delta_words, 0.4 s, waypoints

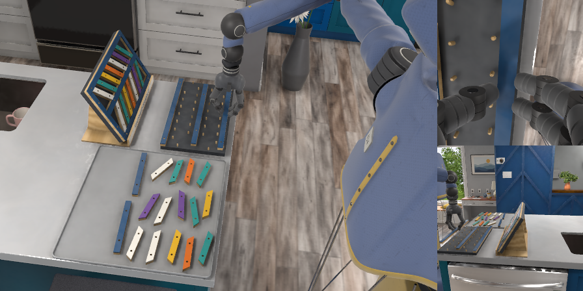R 108 1152 1466, 1 100 0, 100 -1 -9, 14, tips 0 -24 176, 15 13 177, -15 13 178. Base. Camera 2149, 4 67 74, 100 -6 0

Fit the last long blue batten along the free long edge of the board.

R right 10 down 12 away 24 tipaway 0 close 14t500513495i500491496m500490496 B500500500
